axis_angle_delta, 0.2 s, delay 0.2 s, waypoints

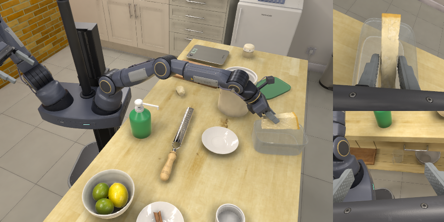R 305 -62 288, 2 79 -61, 99 -9 -7, 110. L 294 937 135, 9 75 -66, 99 1 15, 28. Camera 1068 608 823, -74 -10 -67, -12 99 -1

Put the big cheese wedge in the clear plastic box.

right position: 0.0 0.0 0.0; rotation: 0.68 -0.73 0.00 0.1
left position: 0.2 0.1 -5.3; rotation: -0.99 -0.11 0.00 5.3; gripper: 2.1
